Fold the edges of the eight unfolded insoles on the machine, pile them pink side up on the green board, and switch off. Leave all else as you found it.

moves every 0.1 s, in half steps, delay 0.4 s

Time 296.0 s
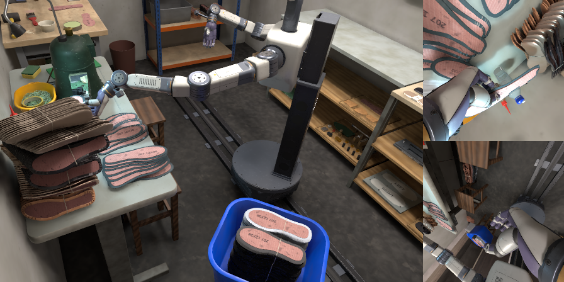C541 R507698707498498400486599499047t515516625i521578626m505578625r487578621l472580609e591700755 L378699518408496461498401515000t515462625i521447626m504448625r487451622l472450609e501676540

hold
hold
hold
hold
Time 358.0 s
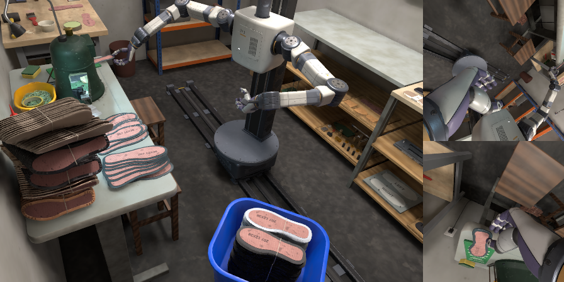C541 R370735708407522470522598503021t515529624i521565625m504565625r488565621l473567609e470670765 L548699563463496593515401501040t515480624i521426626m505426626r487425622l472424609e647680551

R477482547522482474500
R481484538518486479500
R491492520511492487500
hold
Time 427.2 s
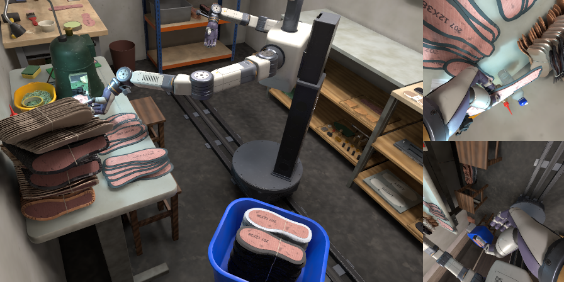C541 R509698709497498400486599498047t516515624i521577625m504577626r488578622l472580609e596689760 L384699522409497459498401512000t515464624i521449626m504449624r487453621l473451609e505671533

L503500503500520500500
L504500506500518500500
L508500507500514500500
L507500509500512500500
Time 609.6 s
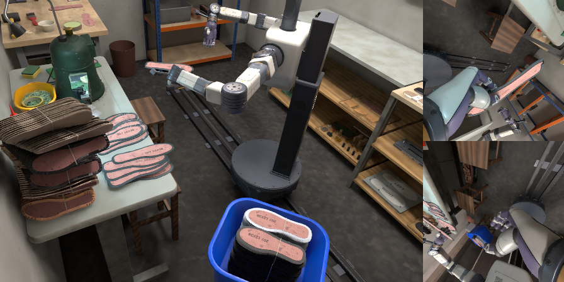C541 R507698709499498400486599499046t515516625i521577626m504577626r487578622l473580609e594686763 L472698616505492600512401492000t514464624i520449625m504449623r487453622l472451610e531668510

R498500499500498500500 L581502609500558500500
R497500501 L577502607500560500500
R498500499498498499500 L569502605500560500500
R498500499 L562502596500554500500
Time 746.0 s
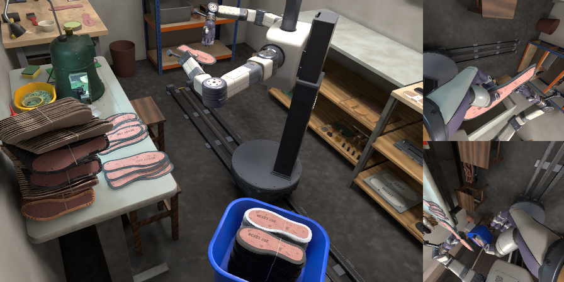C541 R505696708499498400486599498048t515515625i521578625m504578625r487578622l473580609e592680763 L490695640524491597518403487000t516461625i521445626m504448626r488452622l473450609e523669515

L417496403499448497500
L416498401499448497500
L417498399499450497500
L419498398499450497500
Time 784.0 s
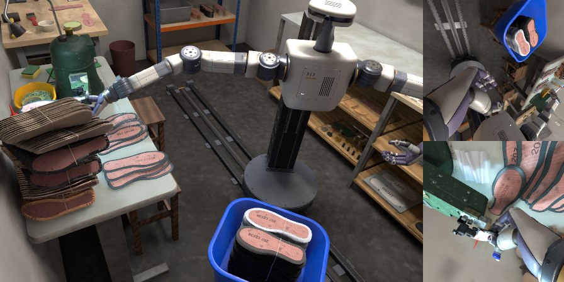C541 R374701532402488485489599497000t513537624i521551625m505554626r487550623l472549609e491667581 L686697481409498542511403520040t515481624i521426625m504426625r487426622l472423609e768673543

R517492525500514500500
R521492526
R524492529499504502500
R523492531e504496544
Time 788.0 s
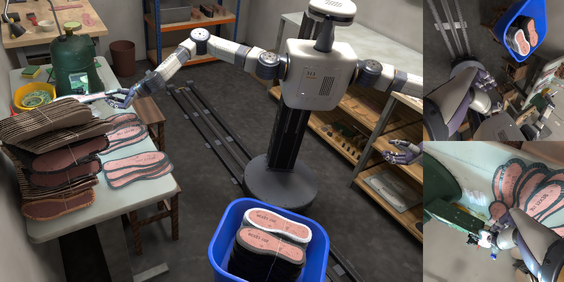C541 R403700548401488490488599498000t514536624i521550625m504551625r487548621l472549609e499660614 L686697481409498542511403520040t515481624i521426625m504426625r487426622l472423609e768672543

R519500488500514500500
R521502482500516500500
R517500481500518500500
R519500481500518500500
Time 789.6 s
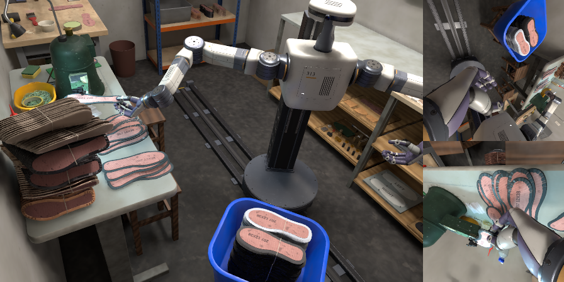C541 R417700539404488526488599502000t515536624i521550625m505551625r488549622l472549609e493664595 L686697481409498542511403520040t515481624i521426625m504426625r487426622l472423609e768672543

R514500496500504500500
R514500503
R516502508500498500500
R516500510
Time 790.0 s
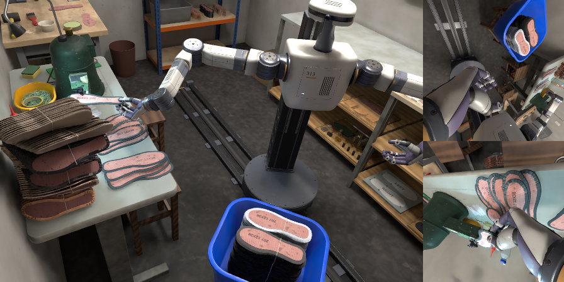C541 R420700538406488532488599503000t514536624i521550625m505551625r487549622l472549609e492664592 L686697481409498542511403520040t515481624i521426625m504426625r487426622l472423609e768672543

R516500508500498500500
R513498506500498500500
R516500503
R512500502
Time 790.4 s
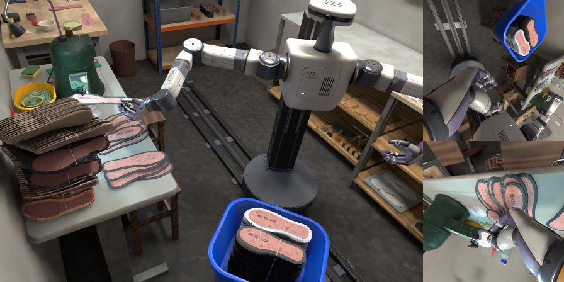C541 R422700538406488533488599503000t514536624i521550625m505551625r487549622l472549609e492664593 L686697481409498542511403520040t515481624i521426625m504426625r487426622l472423609e768672543

R516500497500502500500
R514500496500506500500
R515500495500506500500
hold
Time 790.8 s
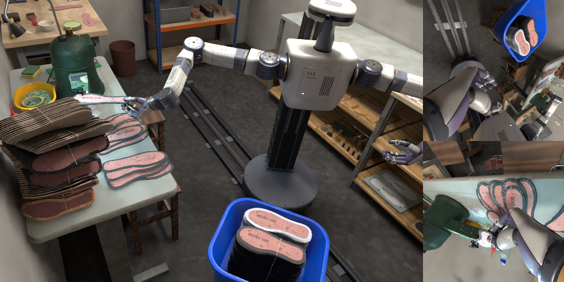C541 R425700539406488531488599503000t514536624i521550625m505551625r487549622l472549609e493663596 L686697481409498542511403520040t515481624i521426625m504426625r487426622l472423609e768672543

hold
hold
hold
R500500500t501515495m500499500r500499500
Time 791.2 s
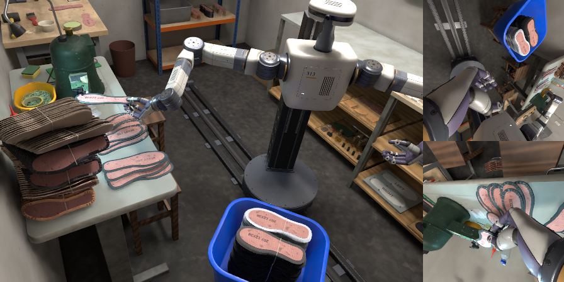C541 R428700539407488534489599503000t514536624i521550625m505551625r487549622l472549609e493664595 L686697481409498542511403520040t515481624i521426625m504426625r487426622l472423609e768672543

R503500499
R516498491
R530498481
R548494477499502502500
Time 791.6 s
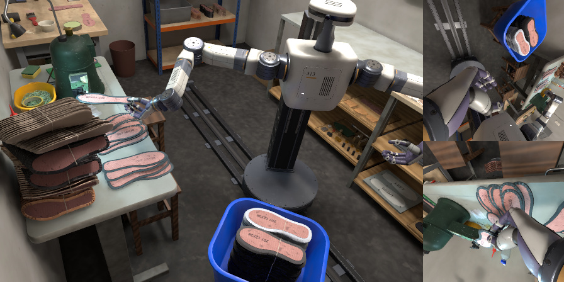C541 R428700539407488534489599503000t514536624i521550625m505551625r487549622l472549609e493664595 L686697481409498542511403520040t515481624i521426625m504426625r487426622l472423609e768672543

R558488478
R568482481500500500500e498508495
R569480484502496501500e499508497
R556484479503482499500
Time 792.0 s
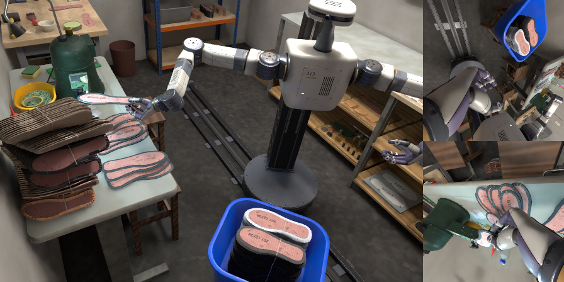C541 R432700537407488534489599503000t514536624i521550625m504552626r487549622l472549609e492664593 L686697481409498542511403520040t515481624i521426625m504426625r487426622l472423609e768672543

R538492469503468497500
R523500459503454497500
R517506451505446498500
R520508450505442498500
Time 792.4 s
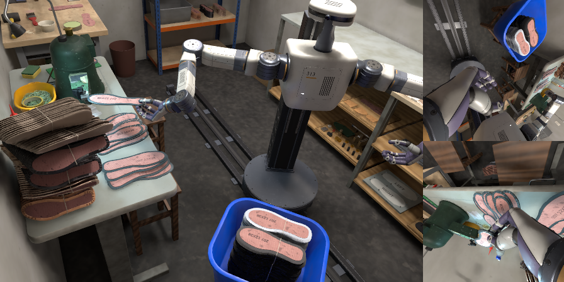C541 R445697533406488532488599503000t514536624i521550625m504552626r487549622l472549609e492665592 L686697481409498542511403520040t515481624i521426625m504426625r487426622l472423609e768672543

R529508449506440496500
R539508450506440496500e512494538
R547508451507440498500e512496538
R554508453506438500500
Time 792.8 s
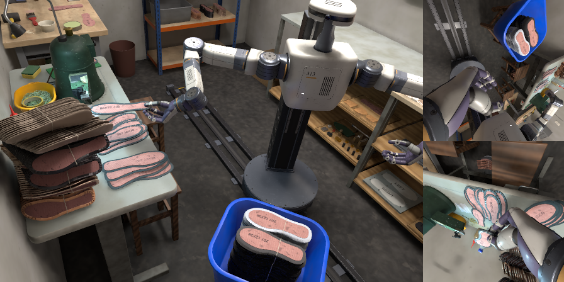C541 R450697525401489505489599502000t514536624i521550625m504552626r487549622l472549609e493664596 L686697481409498542511403520040t515481624i521426625m504426625r487426622l472423609e768672543

R562508456506438500500
R570508463506438500500
R577508468506440500500
R586508473508440501500
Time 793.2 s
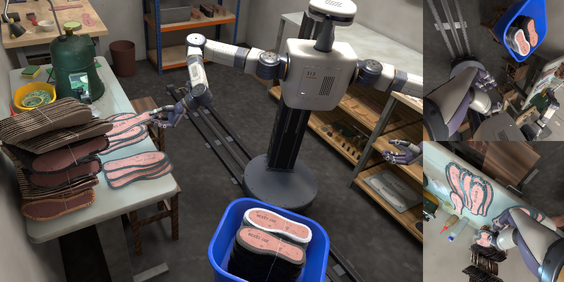C541 R458699511409492460490599502000t514536624i521550625m504552626r487549622l472549609e496662606 L686697481409498542511403520040t515481624i521426625m504426625r487426622l472423609e768672543

R593508477508440503500
R596508485506440502500
R596508491506442502500
R567504496504460501500
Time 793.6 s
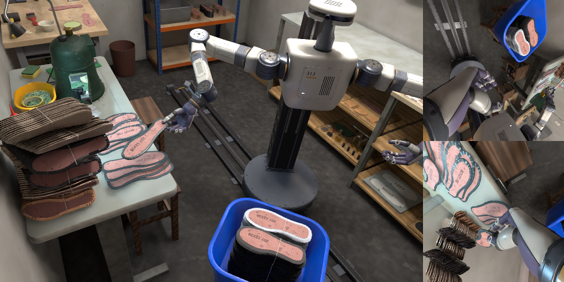C541 R472700503429494429489599502000t514536624i521550625m504552626r487549622l472549609e498659611 L686697481409498542511403520040t515481624i521426625m504426625r487426622l472423609e768672543

hold
hold
hold
hold
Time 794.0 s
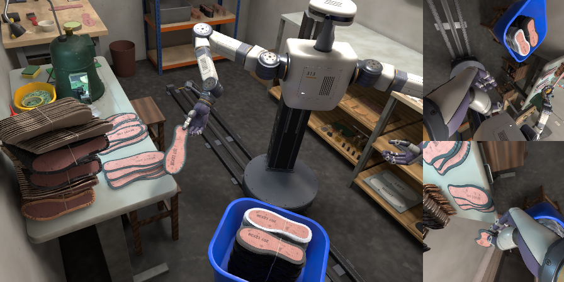C541 R494702499467497405486599502000t514536624i521550625m504552626r487549622l472549609e503654618 L686697481409498542511403520040t515481624i521426625m504426625r487426622l472423609e768672543

hold
hold
hold
hold
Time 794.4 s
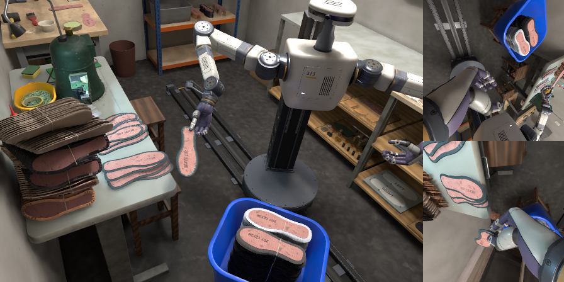C541 R496702499471498404486599502000t514536624i521550625m504552626r487549622l472549609e503653618 L686697481409498542511403520040t515481624i521426625m504426625r487426622l472423609e768672543

hold
hold
hold
hold
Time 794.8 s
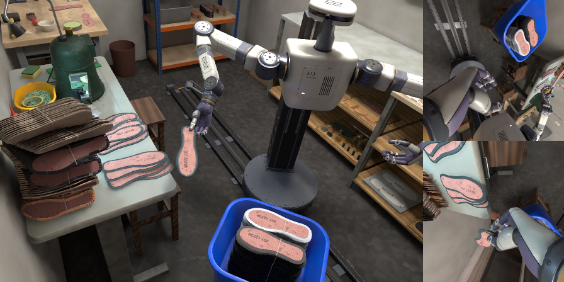C541 R496702499471498404486599502000t514536624i521550625m504552626r487549622l472549609e503653619 L686697481409498542511403520040t515481624i521426625m504426625r487426622l472423609e768672543

hold
hold
hold
hold
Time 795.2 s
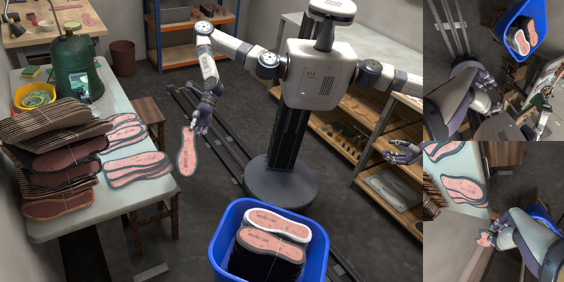C541 R496702499471498404486599502000t514536624i521550625m504552626r487549622l472549609e503653618 L686697481409498542511403520040t515481624i521426625m504426625r487426622l472423609e768672543

hold
hold
hold
hold
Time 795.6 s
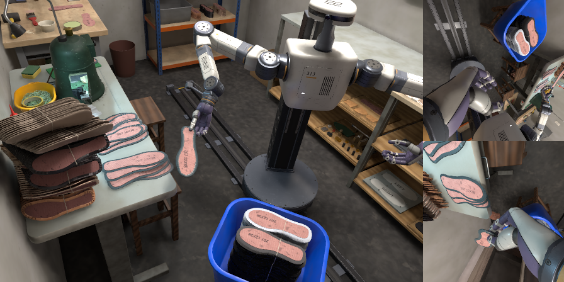C541 R496702499471498404486599502000t514536624i521550625m504552626r487549622l472549609e503653618 L686697481409498542511403520040t515481624i521426625m504426625r487426622l472423609e768672543

hold
hold
hold
hold
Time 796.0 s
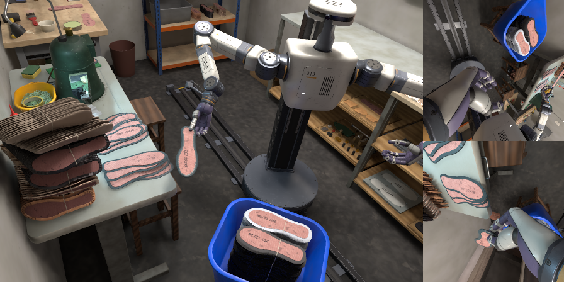C541 R496702499471498404486599502000t514536624i521550625m504552626r487549622l472549609e503653618 L686697481409498542511403520040t515481624i521426625m504426625r487426622l472423609e768672543

hold
hold
Ri500493498m500498499
hold
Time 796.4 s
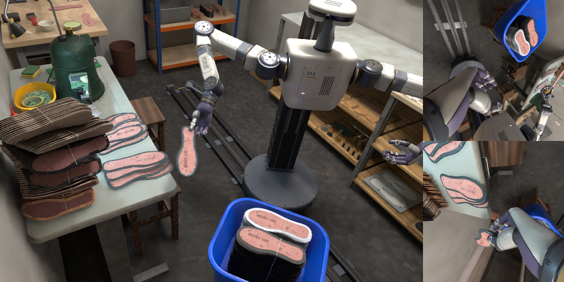C541 R496702499471498404486599502000t514536624i521550625m504552626r487549622l472549609e503653618 L686697481409498542511403520040t515481624i521426625m504426625r487426622l472423609e768672543

hold
hold
R539500467498482499500 L492500499t500503500i500496500m500497500r500496500l500496500
R579498432499466497500 L484500497
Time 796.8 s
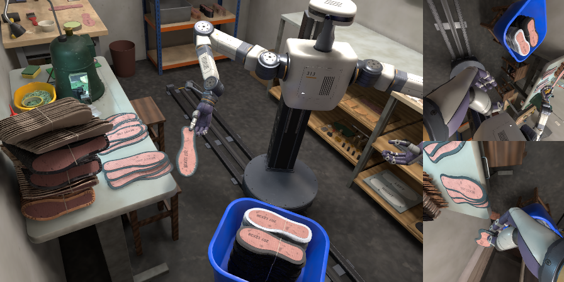C541 R496702499471498404486599502000t514536624i521550626m504552626r487549622l472549609e503653618 L686697481409498542511403520040t515481624i521426625m504426625r487426622l472423609e768672543

R602500413499456497500i499495498 L480500495503500499500
R604500415499456497500 L481502493
R607498423497454497500 L480500495
R612496427499452496500 L480500497502502501500
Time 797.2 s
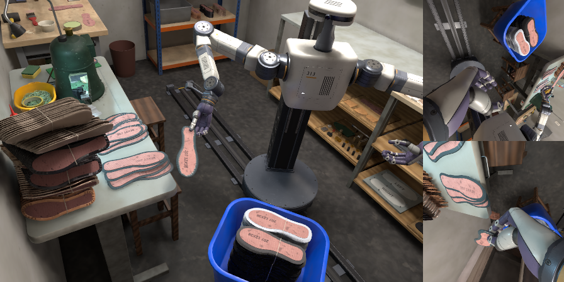C541 R501702495478497402486599500000t514536624i522549625m504552626r487550622l472549609e500654613 L685697481409498542511403520043t515482624i521424625m504424625r487424622l472421609e767672542

R615496432499452496500 L480500497503502499500
R615498436499452496500 L480500495
R622498443499448496500 L480500495
R621496449499448496500 L480500497
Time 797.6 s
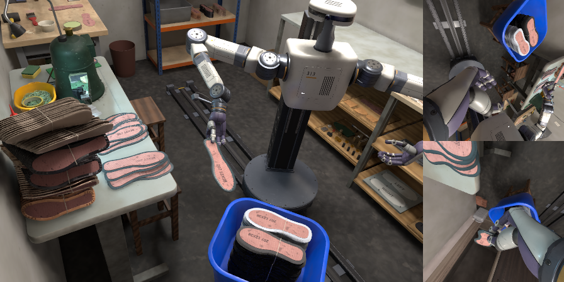C541 R520702480504497400489599496000t514536624i522549625m504552626r487550622l472549609e495657601 L682697480409498542510402519046t515484624i521423625m504423625r487422622l472420609e767673540

R626496455500444494500 L480500497503500499500
R624496461502444494500 L480500495
R623496469501440496500 L479500495
R622496477501440496500 L478500497502502501500
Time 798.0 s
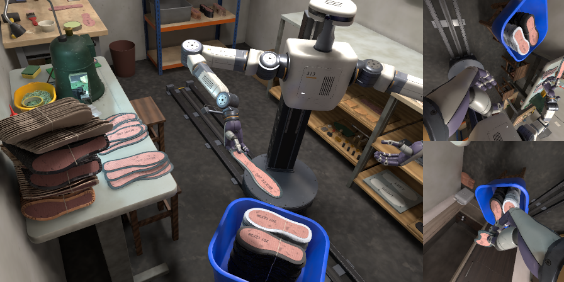C541 R548701466541496409494600493000t514536624i522549625m504552626r487550622l472549609e491666578 L677697479409498542510402518046t515484624i521422625m504423625r487422622l472420609e765673536

R615496485501440496500e525536405 L480500497503502499500
R607496491502440494500e534532404 L482500496
R599496496503438497500 L480500495
R590496504503438497500 L480500495
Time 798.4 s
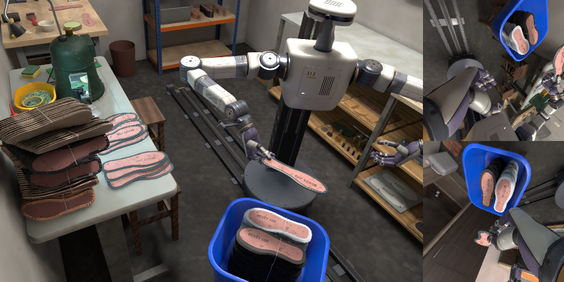C541 R574700459573495432501600493000t514536624i522549625m504552626r487550622l472549609e493675558 L673697479410498543510402516046t515484624i521422625m504423625r487422622l472420609e763674533

R580496509503438497500 L480500497503500499500
R568496511504440495500 L480500497
R557496512505440498500 L480500497503500499500
R549494513505440498500 L480500495
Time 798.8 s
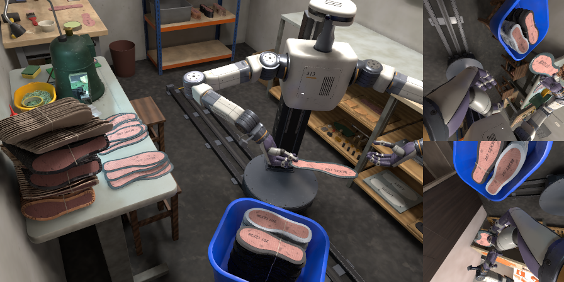C541 R593699459592493461505600496000t514536624i522549625m504552626r487550622l472549609e498680544 L670697478410498543509402515046t515484624i521422625m504423625r487422622l472420609e762674531

R538494513504440499500 L480500495
R530494512504444499500 L480500495502502501500
R516498508503464499500 L480500497503502499500
L480500497
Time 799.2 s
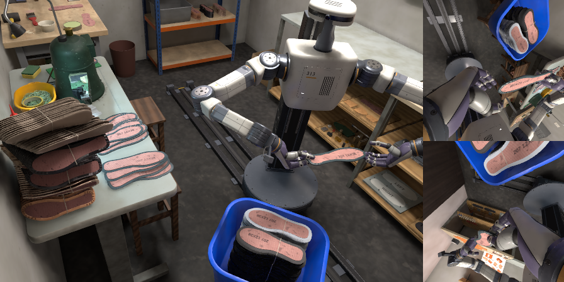C541 R609699463599492508508600503000t514536624i522549625m504552626r487550622l472549609e512687524 L665697477410498543508401514046t515484624i521422625m504423625r487422622l472420609e760675528

R499500502500498500500 L480498497
L480498497503500499500
L489500496
hold
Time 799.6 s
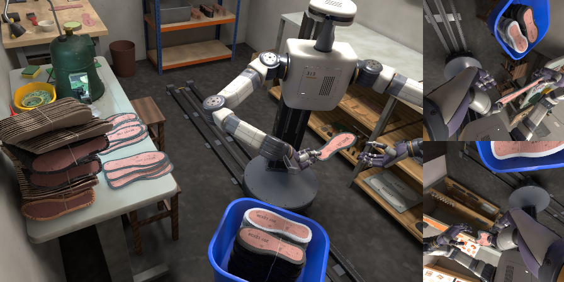C541 R614698466592490538507599508000t514536624i522549625m504552626r487550622l472549609e521688515 L661697476410498544508401512046t515484624i521422625m504423625r487422622l472420609e758675524

L500500500
hold
hold
hold
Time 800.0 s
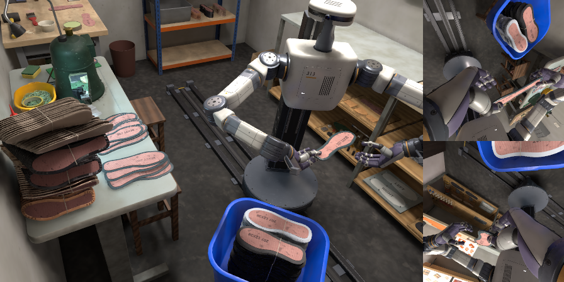C541 R614697466592490538507599508000t514536624i522549625m504552626r487550622l472549609e521688515 L658697476410498544508401511046t515484624i521422625m504423625r487422622l472420609e756676523

hold
hold
L502500501
hold
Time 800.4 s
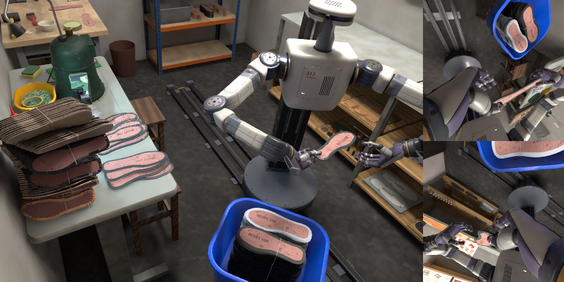C541 R614697466592491538507599508000t514536624i522549625m504552626r487550622l472549609e521688515 L658697476410498544507401511046t515484624i521422625m504423625r487422622l472420609e756676522

hold
hold
Rt502515495i499496499m500497499r500498499
hold
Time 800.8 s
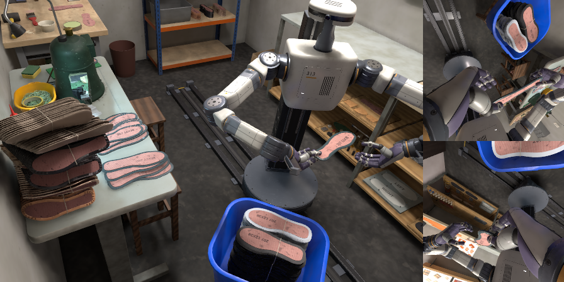C541 R614698466592491538507599508000t514536624i522549625m504552626r487550622l472549609e521688515 L658697476410498544507401511046t515484624i521422625m504423625r487422622l472420609e756676523

hold
hold
Ri499493497m500497498
hold
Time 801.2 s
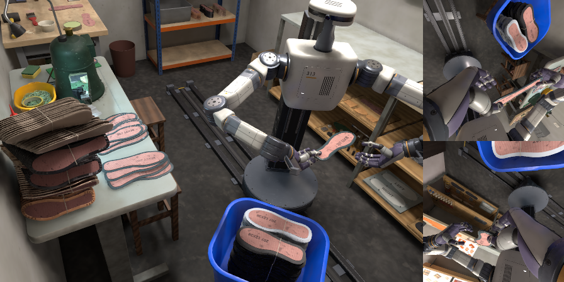C541 R614698466592491538507599508000t514536624i521550626m504552626r487549622l472549609e521688515 L658697476410498544508401511046t515484624i521422625m504423625r487422622l472420609e756676523

L488498504496500499500t500494500i500505500m500505500r500505500l500505500
L464496513491500497500
L446494521489502496500t500494500i500505500m500505500r500505500l500505500e489488483
L443496525491502497500t500495500i500505500m500505500r500505500l500505500
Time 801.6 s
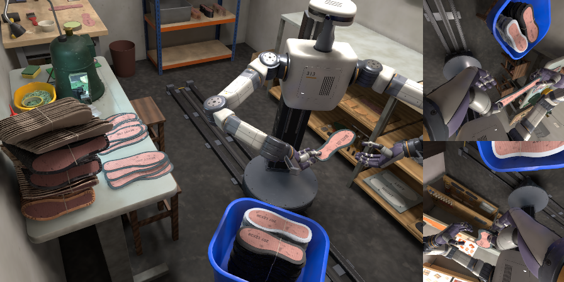C541 R614698466592491538507599508000t515537624i521551626m504552626r487549622l472549609e521688515 L658697476410498544507401511046t515484624i521422625m504423625r487422622l472420609e756676523

L450500521493500495500t500496500i500505500m500505500r500505500l500505500
R500500500 L460502518t500496500i500505500m500505500r500505500l500505500
L469500515t500496500i500505500m500506500r500505500l500505500
L485500507t500496500i500505500m500506500r500505500l500505500
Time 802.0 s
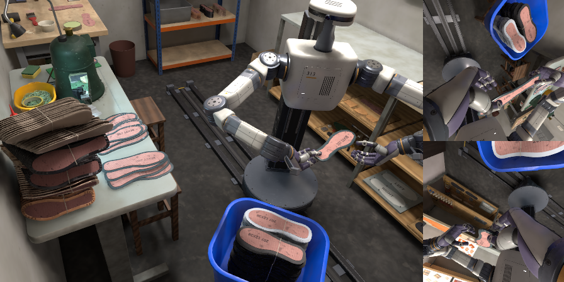C541 R614698466592491538507599508000t515537624i521551626m504552626r487549622l472549609e521688515 L653696478411502545506401516036t515478624i521427625m504428625r487427622l472424609e755675521

Lt500495500i500505500m500506500r500505500l500505500
Lt500495500i500505500m500506500r500505500l500505500
Lt500495500i500505500m500506500r500505500l500505500
Lt500495500i500505500m500506500r500506500l500505500
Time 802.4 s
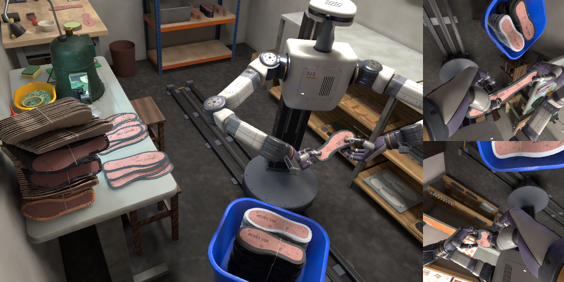C541 R614698466592491538507599507000t515537624i521551626m504552625r487549622l472549609e521688515 L643697482411505545504402519023t515473625i521434625m504435626r487434622l472432609e753674518

Rt500514495 Lt499495500i500505500m500506500r500506500l500505500
Lt499495500i500506500m500506500r500506500l500505500
Lt500495500i500506500r500506500l501505500
Lt500498499i499502499m500501499r500506500l501507500
